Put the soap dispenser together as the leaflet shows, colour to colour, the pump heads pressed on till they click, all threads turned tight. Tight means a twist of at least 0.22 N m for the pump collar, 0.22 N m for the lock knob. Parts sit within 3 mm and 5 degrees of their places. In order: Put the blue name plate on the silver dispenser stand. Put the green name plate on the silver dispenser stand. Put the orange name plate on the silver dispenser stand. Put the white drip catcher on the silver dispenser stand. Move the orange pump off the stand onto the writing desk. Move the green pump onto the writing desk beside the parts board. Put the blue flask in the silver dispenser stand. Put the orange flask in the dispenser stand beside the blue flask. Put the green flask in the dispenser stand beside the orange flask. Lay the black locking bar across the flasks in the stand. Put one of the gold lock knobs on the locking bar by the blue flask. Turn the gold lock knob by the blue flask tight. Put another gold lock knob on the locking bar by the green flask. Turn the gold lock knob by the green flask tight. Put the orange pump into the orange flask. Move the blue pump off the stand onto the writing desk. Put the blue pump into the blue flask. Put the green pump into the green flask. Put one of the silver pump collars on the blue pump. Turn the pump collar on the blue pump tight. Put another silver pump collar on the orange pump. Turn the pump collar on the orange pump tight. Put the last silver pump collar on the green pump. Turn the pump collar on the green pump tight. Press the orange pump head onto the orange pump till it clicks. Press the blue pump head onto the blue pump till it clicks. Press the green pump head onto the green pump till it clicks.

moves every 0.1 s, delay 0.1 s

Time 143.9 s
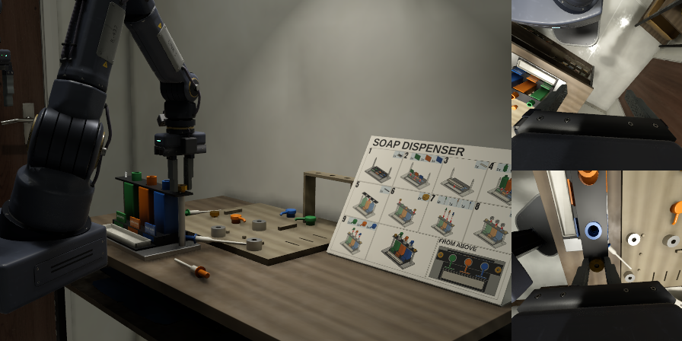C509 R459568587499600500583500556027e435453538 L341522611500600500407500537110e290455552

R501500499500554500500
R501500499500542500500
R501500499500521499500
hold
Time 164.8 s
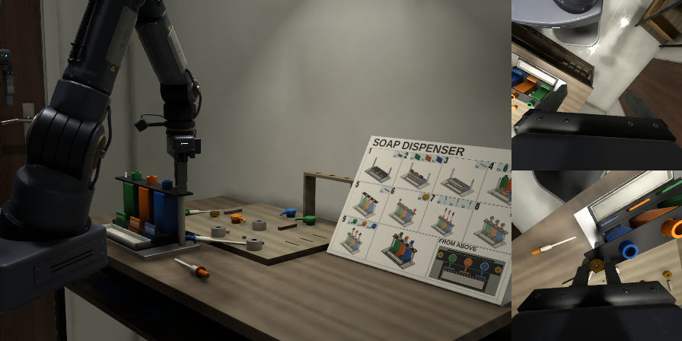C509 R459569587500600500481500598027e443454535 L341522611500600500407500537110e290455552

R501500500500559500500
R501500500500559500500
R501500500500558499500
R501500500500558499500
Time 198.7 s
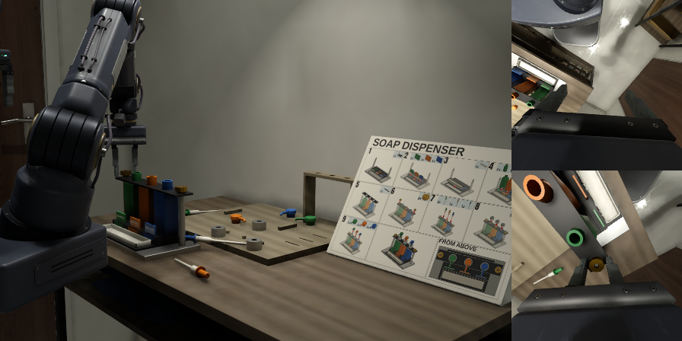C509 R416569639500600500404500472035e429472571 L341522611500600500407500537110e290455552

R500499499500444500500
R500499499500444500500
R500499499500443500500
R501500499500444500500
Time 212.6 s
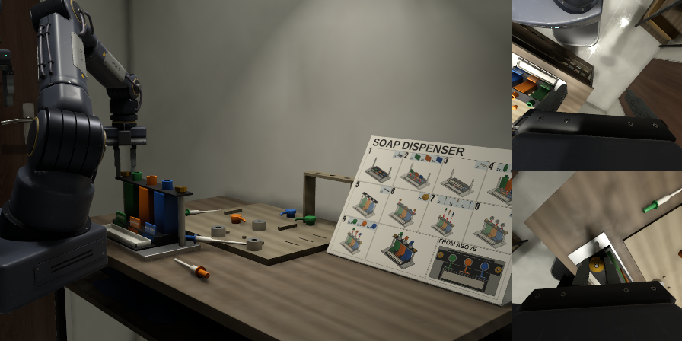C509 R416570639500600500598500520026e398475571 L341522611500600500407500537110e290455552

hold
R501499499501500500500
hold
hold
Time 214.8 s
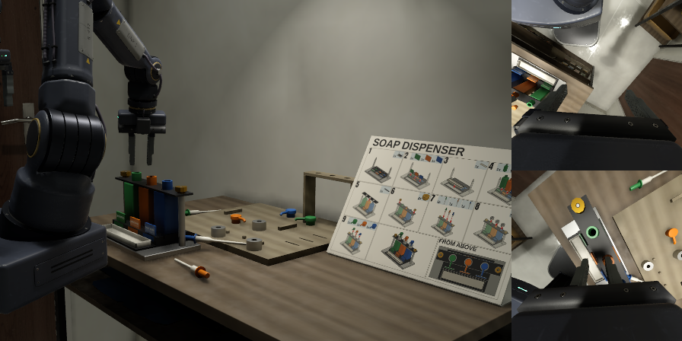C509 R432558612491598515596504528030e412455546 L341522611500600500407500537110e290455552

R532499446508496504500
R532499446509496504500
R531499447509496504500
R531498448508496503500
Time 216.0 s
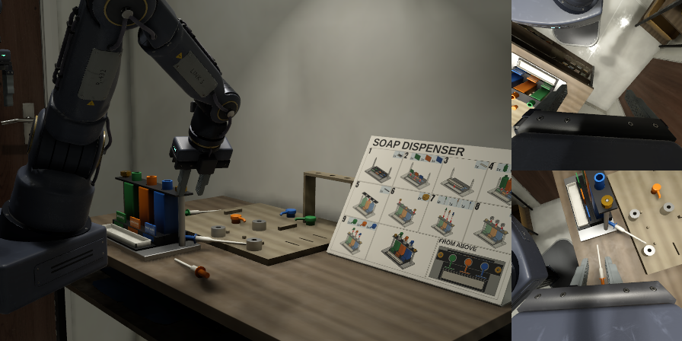C509 R469564550472583547588503547030e454472465 L341522610500600500407500537110e290455552

R524540461506498502500e510543468
R522541464505498501500e509545472
R518540469505498501500
R513536478504498501500
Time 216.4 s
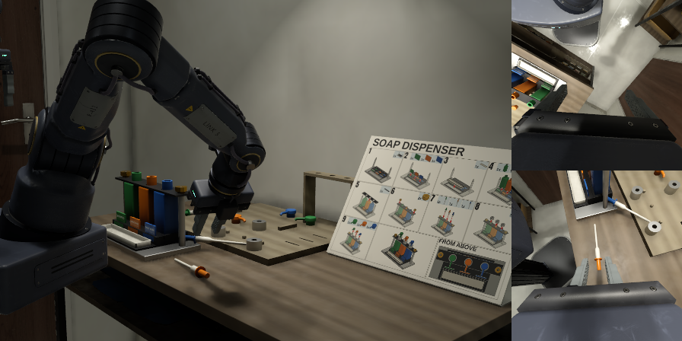C509 R478581535467578554586501550030e458490451 L341522610500600500407500537110e290455552

R507528487502499500500
R502519495
R499511501500500500500
R499505502
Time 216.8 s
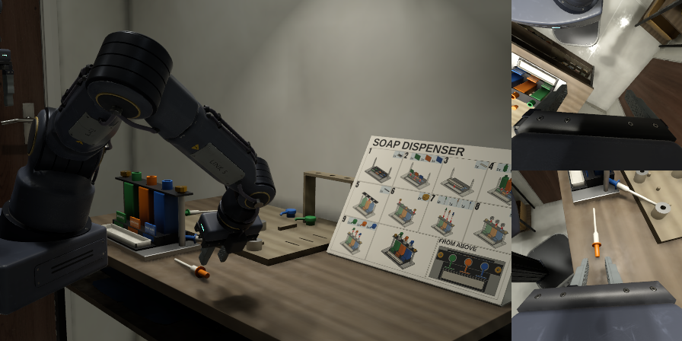C509 R481592530466575556586500552030e461503446 L341522610500600500407500537110e290455552

hold
hold
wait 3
R499499501
R498499501
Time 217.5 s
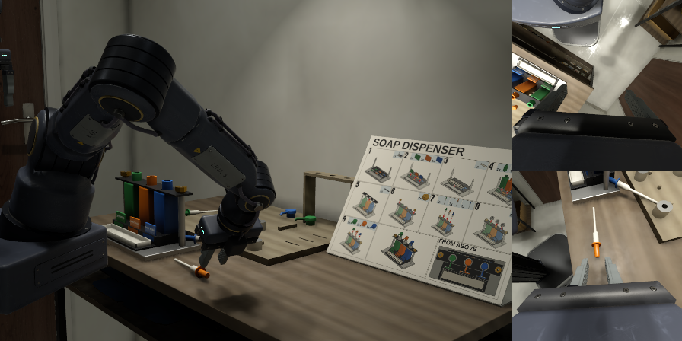C509 R481593530466575556586500551030e462504446 L341522610500600500407500537110e290455552

R498500501
hold
hold
hold
R498502503
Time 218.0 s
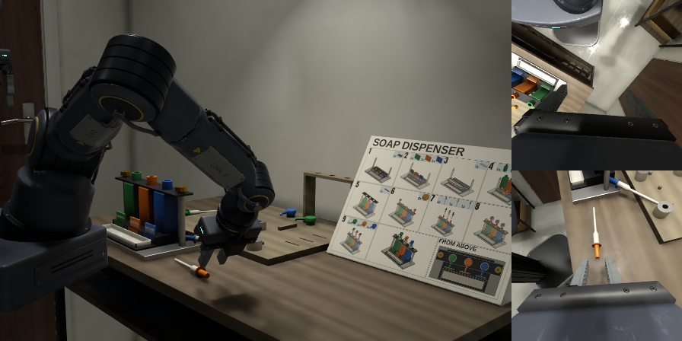C509 R480593531466575556586500551030e462504446 L341522610500600500407500537110e290455552

R497506506
R494511509
R493514512500500499500
R492516513
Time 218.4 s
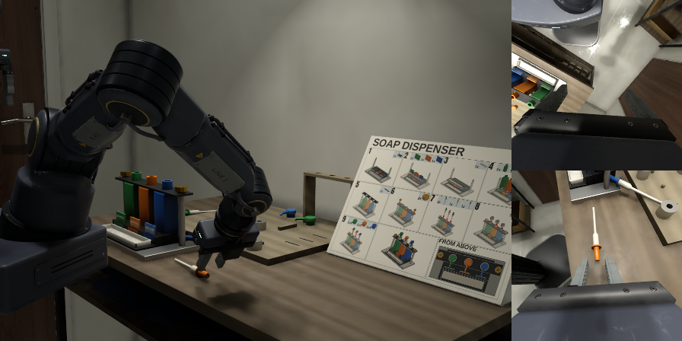C509 R479596533466575556586500552030e464505447 L341522610500600500407500537110e290455552

R493515512
R493512509
R495508506
hold
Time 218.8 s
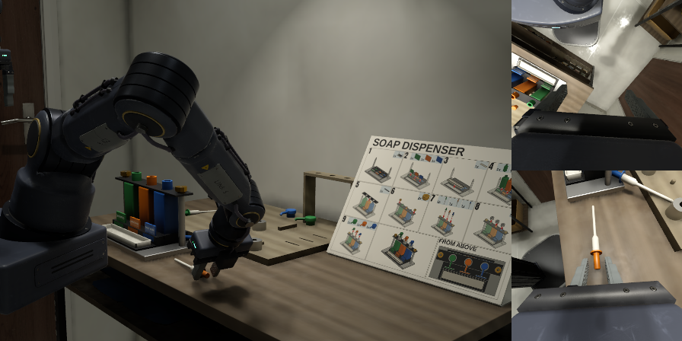C509 R476602538466575556586500552030e469509449 L341522610500600500407500537110e290455552

R499501501
hold
R500499500500500500477
hold
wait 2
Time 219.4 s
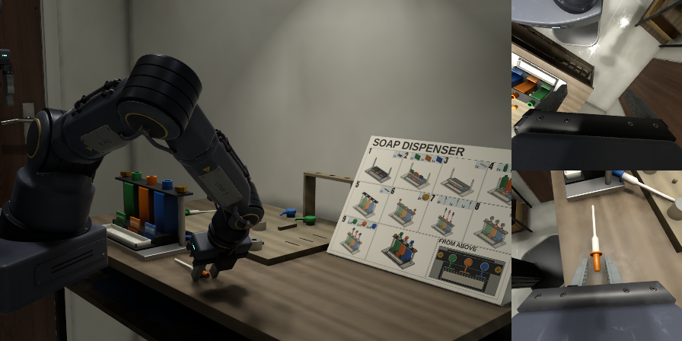C509 R476603538466575556586500552030e470510450 L341522610500600500407500537110e290455552

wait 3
R499500500500500500496
hold
hold
R499496501500499500500
R498492502501498499500
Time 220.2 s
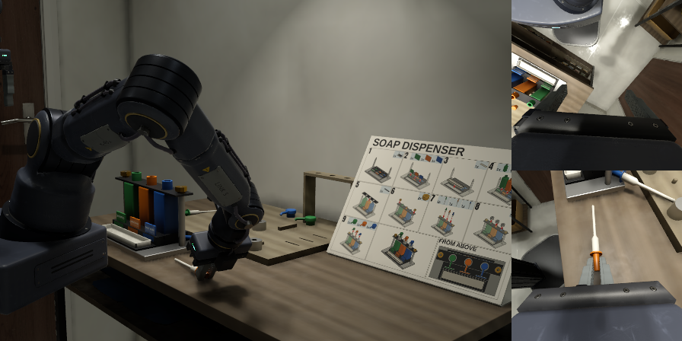C509 R476603538466575556586500552011e470510450 L341522610500600500407500537110e290455552

R496483507503493495500
R493474512505487491500
R489463521509480487500e496489500
R486457527512474483500e498493501
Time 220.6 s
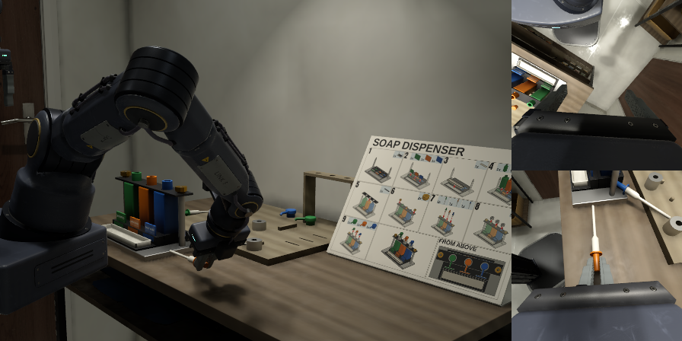C509 R474596541466576556580492560011e469506450 L341522610500600500407500537110e290455552

R482452532514469479500e501495503
R481452535516467478500
R481455536517466478500
R481458536517465477500
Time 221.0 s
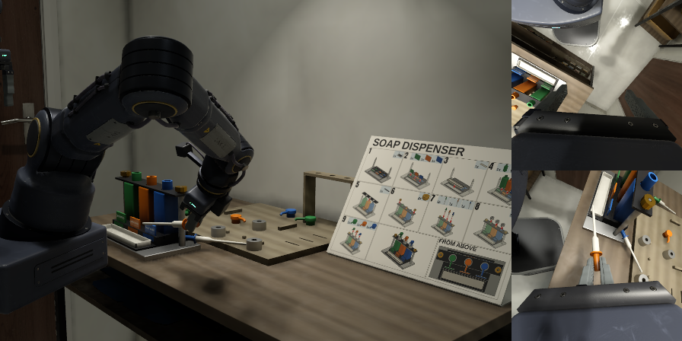C509 R468578553464575555544462581011e469503452 L341522610500600500407500537110e290455552

R480462537518465477500
R481466536518465478500e528513523
R481467536518466478500e530515528
R482467536518466477500
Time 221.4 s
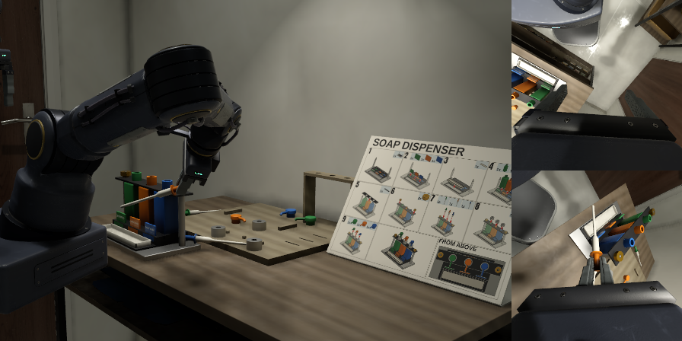C509 R460562568460574554485436576011e478506459 L341522610500600500407500537110e290455552

R480466537519465477500
R481467536519466478500
R480467536520466477500e525507546
R481468535520467478500e522507548
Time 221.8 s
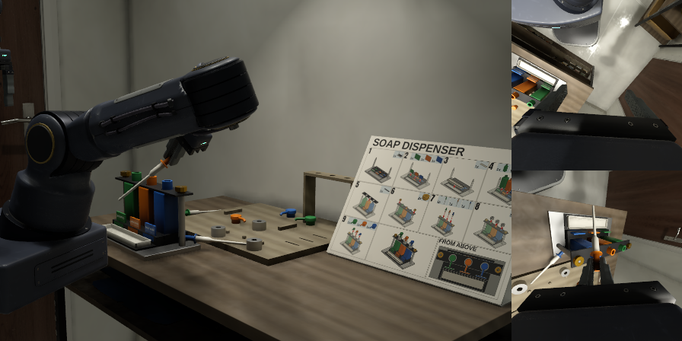C509 R453548583458573553434435537011e490509475 L341522611500600500407500537110e290455552

R480466537520466477500e520504553
R481467536520467478500
R480466536521466477500
R481467535521467478500
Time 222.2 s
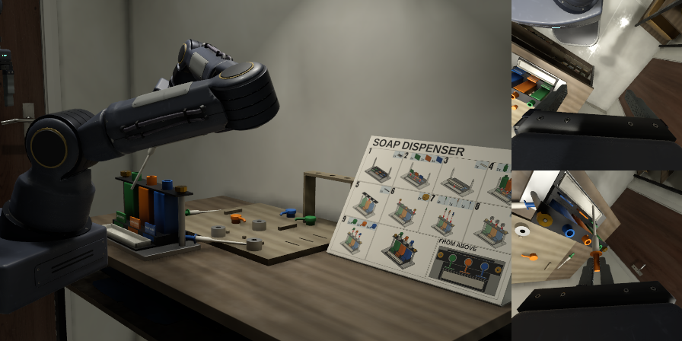C509 R445535598455572553411457484011e498511496 L341522611500600500407500537110e290455552

R484472530518472481500e503500548
R486479524515477485500e501502539
R490488517511483489500e500503527
R493496510507490493500e500503516
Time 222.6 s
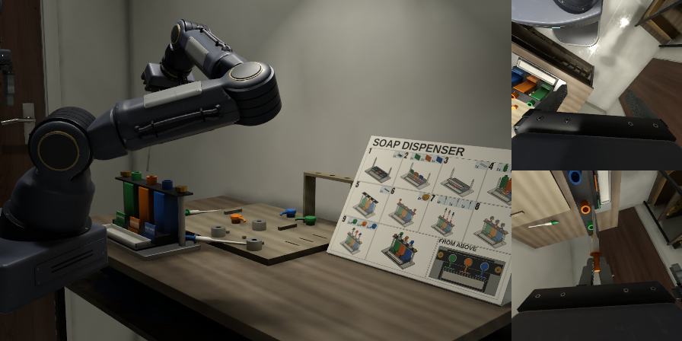C509 R438524611453571552420490441011e500511516 L341522611500600500407500537110e290455552

R497503504503496497500
R499506500
R500507499
R499505499500500500500
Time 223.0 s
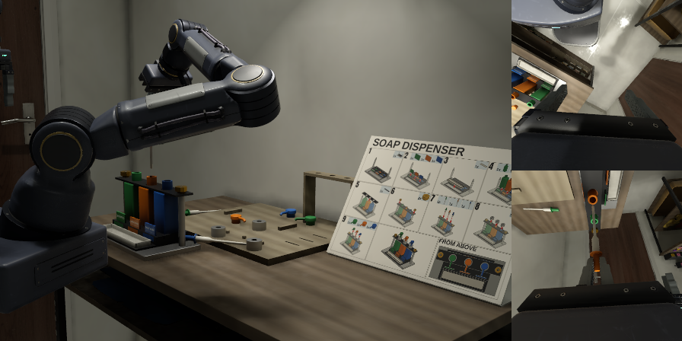C509 R437524614452571552426500433011e500512520 L341522611500600500407500537110e290455552

R499502499
hold
hold
hold
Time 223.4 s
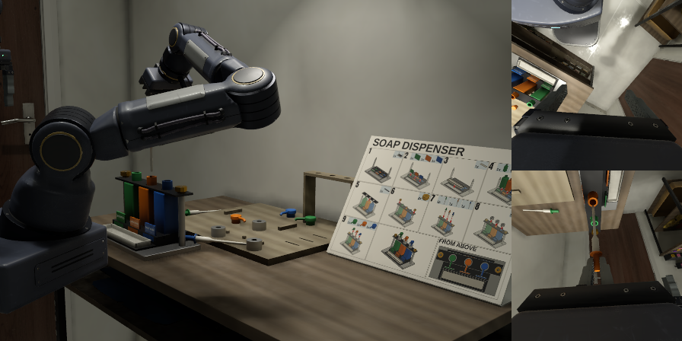C509 R437526614452571552426500433011e500513520 L341522611500600500407500537110e290455552

hold
hold
hold
hold
hold
hold
hold
R499499498
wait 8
R499503499
R499508500
